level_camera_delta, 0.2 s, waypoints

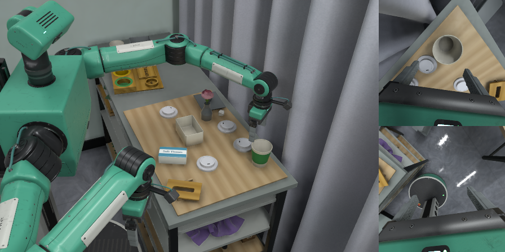R -120 821 619, -1 100 0, -19 0 -98, 110. L 266 924 1123, 0 100 0, -51 0 -86, 100. Base. Camera 1080, 0 63 78, 100 -1 0

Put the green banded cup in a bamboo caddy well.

R500500500 L523504479500506499500 B500500499
